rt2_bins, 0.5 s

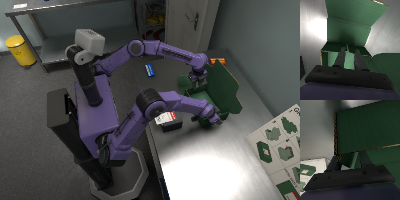R 654 -154 944, 61 3 -80, -4 100 1, 50. L 636 80 976, 12 -1 -99, 99 6 12, 29. Base. Camera 135 -602 1891, 17 58 -80, 95 -31 -2

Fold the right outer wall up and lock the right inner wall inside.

0 128 128 128 128 128 127 121 128 128 128 128 128 128 174 128 128 128
